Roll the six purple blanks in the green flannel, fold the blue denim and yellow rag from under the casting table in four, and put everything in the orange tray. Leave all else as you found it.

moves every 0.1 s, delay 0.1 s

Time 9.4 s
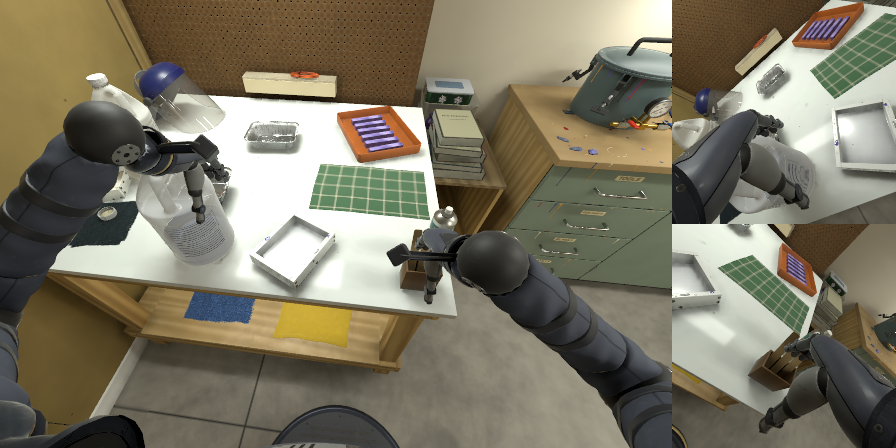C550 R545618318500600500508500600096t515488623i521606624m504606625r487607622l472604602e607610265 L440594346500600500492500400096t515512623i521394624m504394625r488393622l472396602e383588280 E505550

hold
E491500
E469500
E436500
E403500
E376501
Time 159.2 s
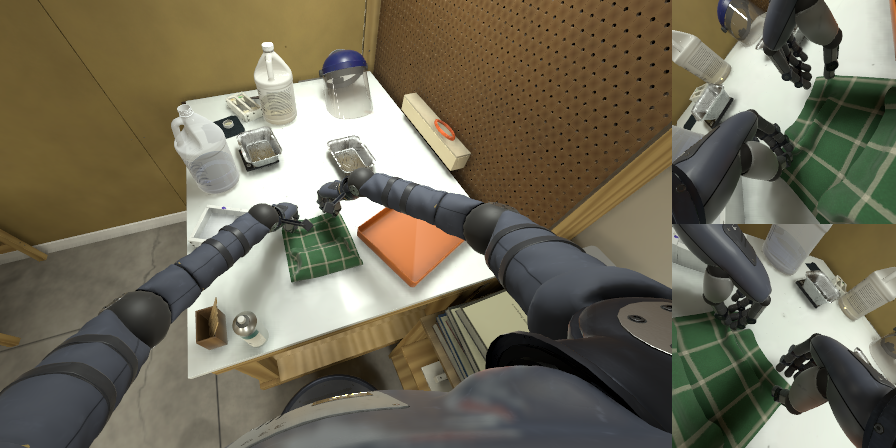C555 R496672382500600500428500569023t514528624i522566626m504565626r487566622l472568609e571600316 L467679369500600500482500402000t515456622i522444625m504447624r487449621l472447610e424608277 E485555

R502489502500502500500t500494501i500507500m500507500r500506500l500507500 L502491497
R501491500500502500500t501497501i499504500m500504500l500504500 L502491495l500501500
R502491499500502500500t501495501i500506500m500506500r500506500l500506500 L502491495i499509497r500501500
R501491498500502500500i499503499m500503500 L502492494t501489496
R502491499t500495500i500505500m500505500r500505500l500505500 L502491494
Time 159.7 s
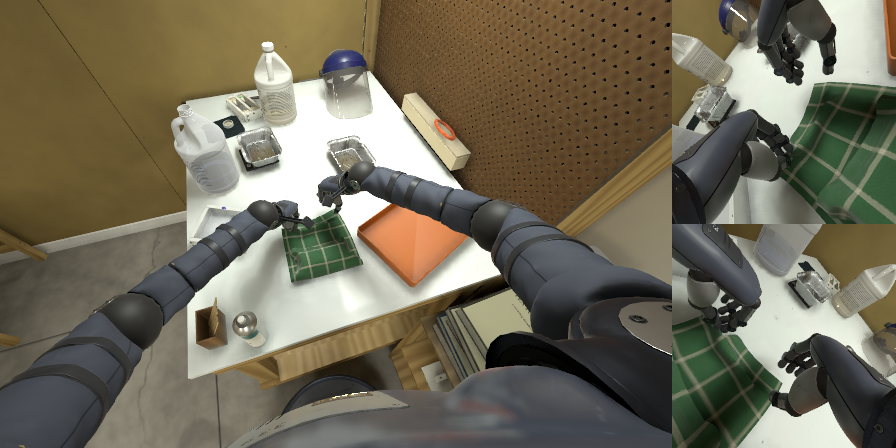C555 R497667383500600500431500572038t515521625i521574626m504573626r487574622l472576609e573599316 L468674367500600500482500402000t515456622i521444625m504447624r487449621l472448610e421608276 E485555

R501491499500502500500t500497500i500502500m500502500r500502500l500503500 L502491495m500502499
R501491499t500494500i500505500m500505500r500505500l500505500 L502491496i499510497
R501492499500501500500 L502492495
R501495499500501500500 Ll500501500
Lm500503499r500501500
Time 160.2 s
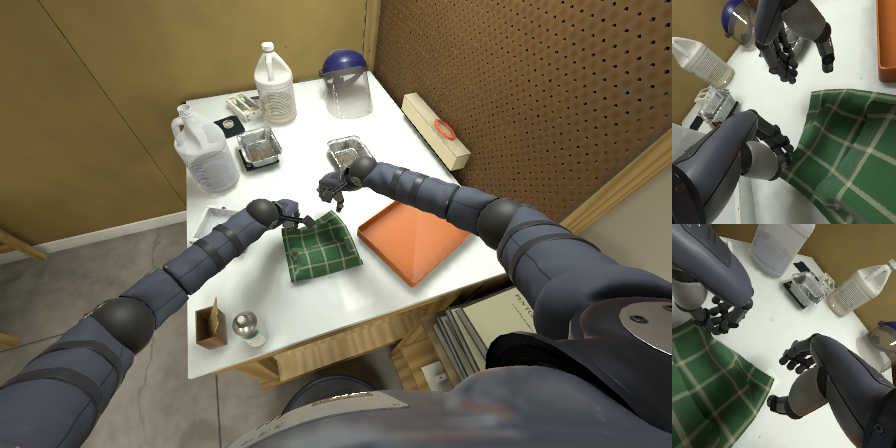C555 R497663382500600500432500574049t515514625i521579626m504579626r487579622l472581609e575598316 L469670364500600500482500402000t515456623i521445626m504447624r487450621l472448610e419609275 E485555

L500500500t502488495i499510496
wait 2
R500500500
Rt500503500i500499500m500499500r500499500
R499505499500499500500t500505500r500497500l500497500
R498512498t501510498i500496499m500497499r500496500l500496500
R497518496500498500500t500502500i500499500m500499500
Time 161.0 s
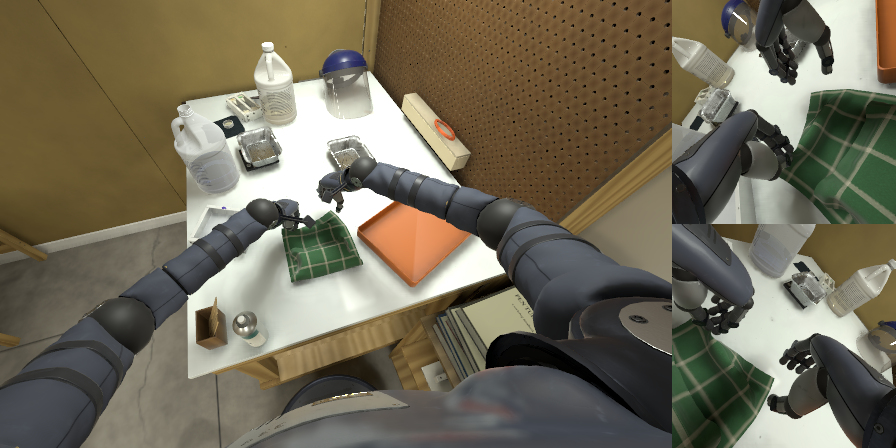C555 R497665382500600500432500573044t515519624i521578625m504578625r487577622l472579609e574599316 L469670364500600500482500402000t515456623i521445626m504448624r487451621l472449610e419609275 E485555

R497519496500497500500t500506499i500496500m500497500r500497500l500497500
R497519496t499499500m500496500
R497518497500498500500t500503500i500498500m500499500r500498500
R498516497500498500500t501509498i500495499m500497499
R498512498t500502500i500498500m500499500
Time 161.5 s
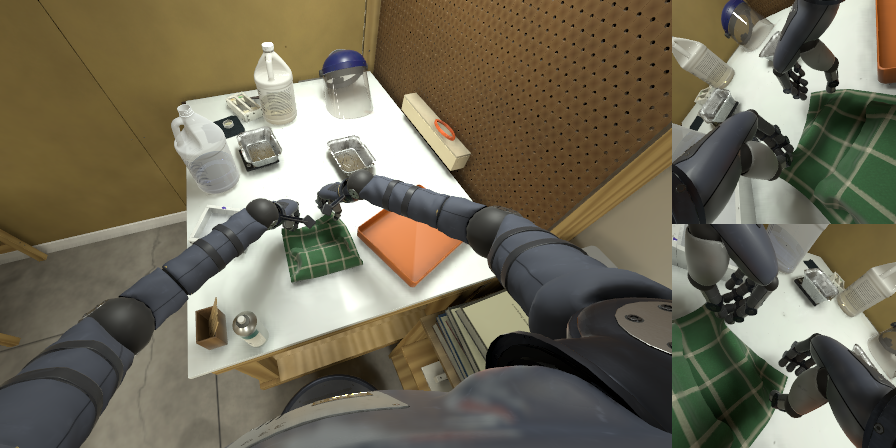C555 R495675380500600500429500570035t515524624i521574625m504575625r487574622l472576609e571602314 L469670364500600500482500402000t515456623i521445626m504448624r487451621l472449610e419609275 E485555

R499510499t500496501i500499500
R499508499
R499508499i500501500e497500501
R499508499
R499508500
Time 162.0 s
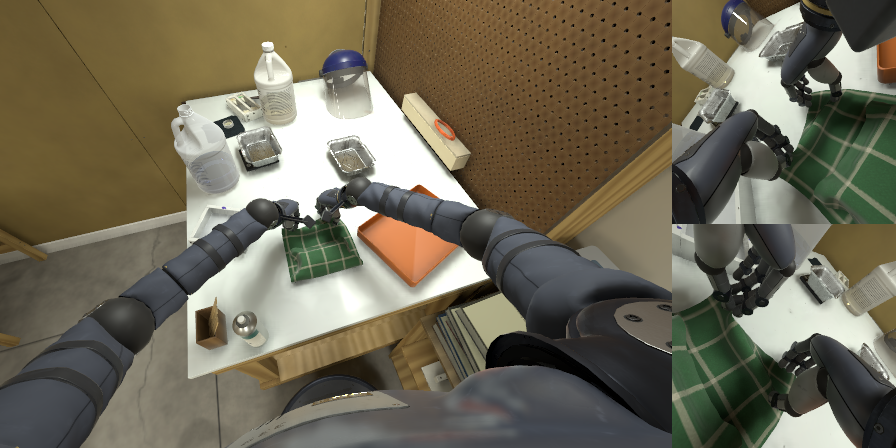C555 R495680380500600500429500570038t515520625i521573625m504574625r487574622l472576609e568603314 L469670364500600500482500402000t515456623i521445626m504448624r487451621l472449610e419608275 E485555

R499509499
R499507499
R500503499
hold
hold
hold
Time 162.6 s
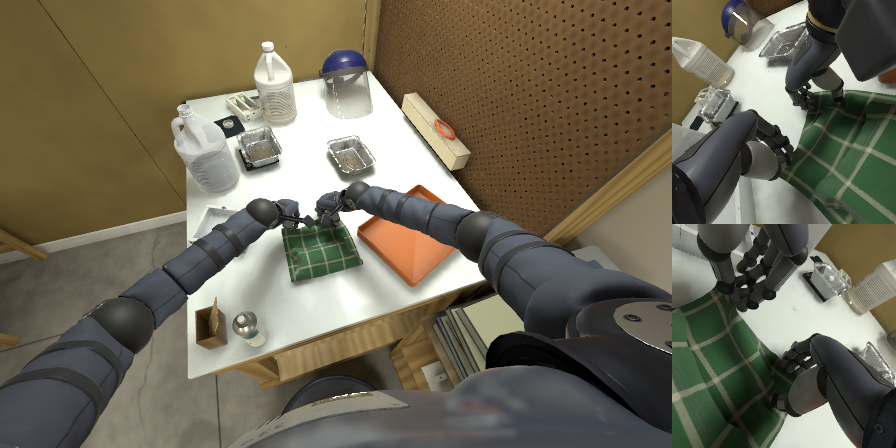C555 R495683379500600500429500570038t515520625i521573625m504574625r487574622l472576609e567604313 L469670364500600500482500402000t515456623i521445626m504448624r487451621l472449610e419608275 E485555

R500500500
R500501500
R500502500
R500503500
R500503500
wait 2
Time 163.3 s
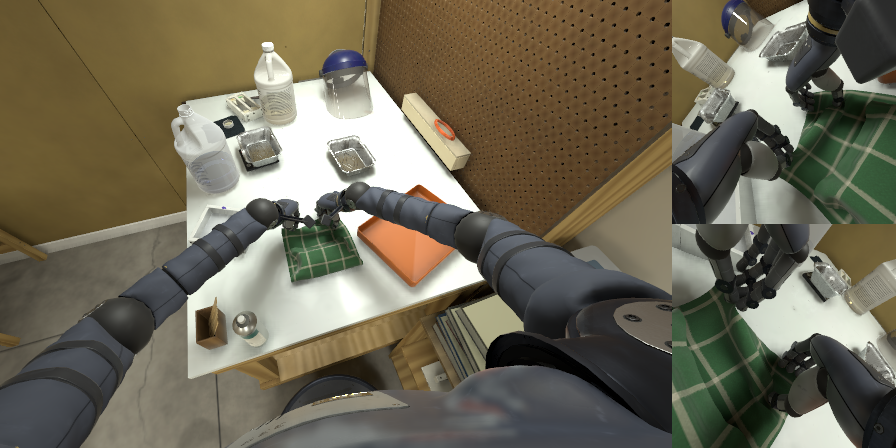C555 R494683380500600500429500570038t515520625i521573625m504573625r487574622l472576609e566604314 L469670364500600500482500402000t515456623i521445626m504448624r487451621l472449610e419608275 E485555

R500504500t500501499
R500504499t500502499r500497500l500496500
Rt500509499i500497500m500499500r500494500l500494500
R501503498t501515497i500494499m500497499r500495500
Rt501518496i500492498m500496499
R502503498t501514497i500493499m500495500r500498500l500498500
